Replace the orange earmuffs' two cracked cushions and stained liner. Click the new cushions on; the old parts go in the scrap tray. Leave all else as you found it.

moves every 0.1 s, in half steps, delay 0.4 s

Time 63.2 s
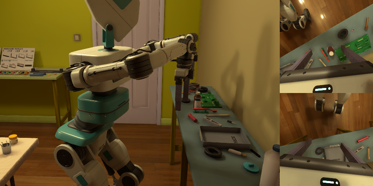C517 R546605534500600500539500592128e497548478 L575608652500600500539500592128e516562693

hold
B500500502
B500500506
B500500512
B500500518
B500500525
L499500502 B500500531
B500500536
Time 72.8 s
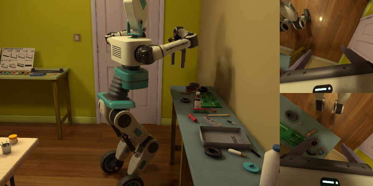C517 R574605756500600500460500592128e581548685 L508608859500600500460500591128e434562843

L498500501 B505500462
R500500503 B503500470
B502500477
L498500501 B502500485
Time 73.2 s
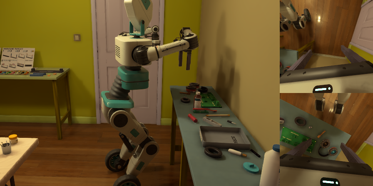C517 R583605740500600500476500597128e578548667 L535608852500600500476500597128e461562849

R500500503 L497500503 B501500493
L498500501
hold
hold
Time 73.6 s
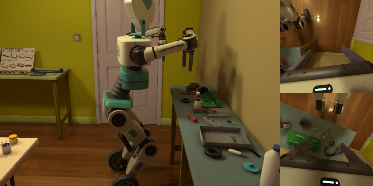C517 R586605731500600500484500599128e574548658 L549608846500600500484500599128e476562850

R501500499
hold
hold
R503508503503492497480 L510506478496494501460
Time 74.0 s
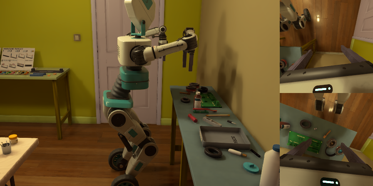C517 R586605731500600500485500599128e574548657 L549608846500600500485500599128e477562850

R507518507506484498500 L520514453493486504460
R509526510509476495500 L531520430490478506460
R512530513510472494500 L539524415487474509500
R513532515512468492500 L542526409484472509460
R515534514512468492500 L543528406484472509474
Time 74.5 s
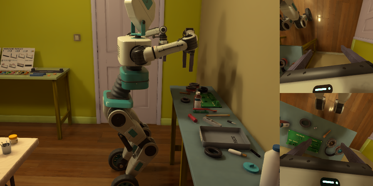C517 R587606731501600501481499598128e574548657 L551609843499600498481502598128e478562850

R513534515510468491500 L543526406485472510500
R512534513511468488500 L543526406484472512500
R512534513511468488500 L544526405484472512500
R513532515511470488500 L544526405485472513500
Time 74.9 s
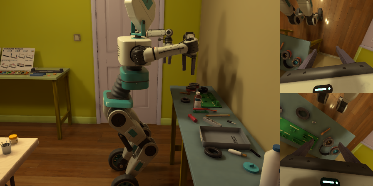C517 R589613734505599510459493591108e575553654 L559615825494599488462509592076e488554849

R513532515511470488500 L543526406486472515500e571488469
R513532515509468486500 L543526406486472515500e569490466
R512534513508468488500 L544524408488472513500
R515534514508470485500 L544524408488472516500
